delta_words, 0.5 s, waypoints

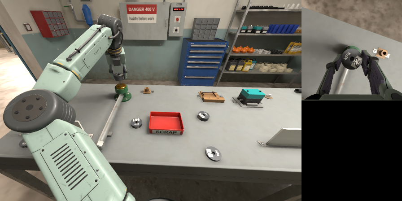R -178 263 588, -11 94 34, 95 0 30, 53. Base. Camera 417, 0 60 80, 100 0 0

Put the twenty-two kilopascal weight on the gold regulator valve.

R down 36 tipaway 0 close 10 B500500500
